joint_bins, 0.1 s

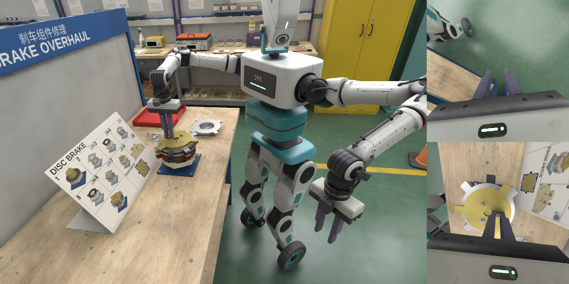R joints 104 28 -100 83 -78 89 6, 521 -142 160, 0 -1 -100, 73 -68 1, 12. L joints 25 109 -46 112 100 -67 8, 299 521 68, -1 1 -100, 0 100 1, 36. Torso joints 395. Base. Camera 792 773 707, -40 -74 -54, -86 50 -6

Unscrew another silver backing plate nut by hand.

126 129 131 128 126 130 84 1 128 128 128 128 128 128 128 72 128 128 128 128
